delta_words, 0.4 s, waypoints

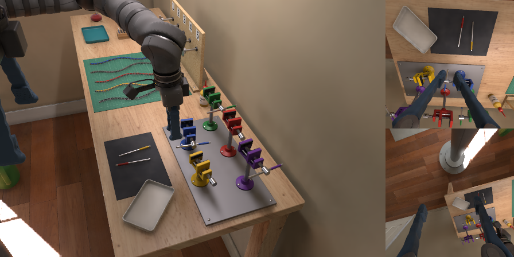R -250 313 354, 0 100 0, -24 0 97, 124. L -28 552 617, 9 100 3, -24 -1 97, 22. Camera 677, 3 66 75, 100 -4 0

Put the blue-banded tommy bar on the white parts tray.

R tipaway 0 L right 18 down 53 near 1 tipright 1
